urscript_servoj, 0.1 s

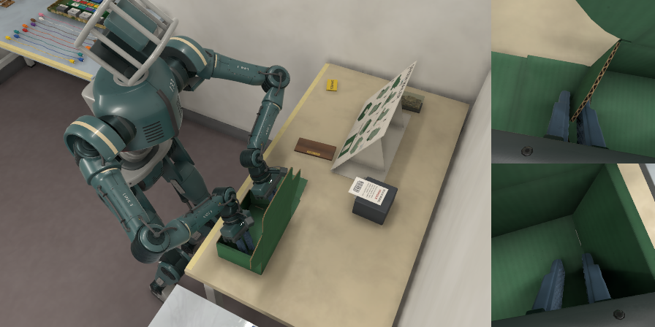R joints 70 25 -106 104 35 -82 93, 460 -100 25, 49 -18 -85, -6 -98 18, 23. L joints 68 34 -103 109 32 -69 92, 463 104 29, 51 -2 -86, 0 -100 3, 10. Torso joints 412. Base. Camera 879 -731 1361, -35 54 -77, 86 51 -4
servoj([1.2182, 0.4367, -1.8449, 1.8075, 0.6153, -1.4377, 1.6197]) # right
rq_move(201) # right
servoj([1.1920, 0.5914, -1.8017, 1.8951, 0.5585, -1.2104, 1.6042]) # left
rq_move(231) # left
set_torso([0.412])
set_base([0.000, 0.000, 0.0000])

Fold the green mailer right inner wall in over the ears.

servoj([1.2010, 0.4501, -1.8580, 1.7752, 0.6198, -1.4076, 1.6086]) # right
rq_move(195) # right
servoj([1.1875, 0.5780, -1.8058, 1.8726, 0.5630, -1.2361, 1.6147]) # left
rq_move(255) # left
set_torso([0.411])
set_base([0.000, 0.000, -0.0004])
